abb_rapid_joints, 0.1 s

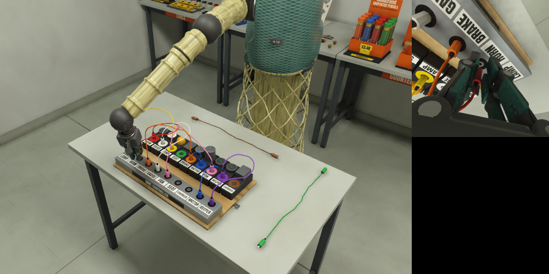R joints 100 -2 -38 53 33 -73 144, 882 -449 104, -31 -4 -95, 14 -99 -1, 14. Torso joints 808. Base. Camera 1860 182 1034, -76 -25 -60, -31 95 -1
MoveAbsJ [99.6,-1.8,-37.7,53.3,33.2,-73.0,143.5], vmax, fine, tool0;
g_MoveTo 14.4;
Set_torso [807.7];
Set_base [0.0,0.0,0.0];

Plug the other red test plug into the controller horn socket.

MoveAbsJ [99.3,-1.5,-37.6,52.9,33.2,-73.5,143.4], vmax, fine, tool0;
g_MoveTo 0.3;
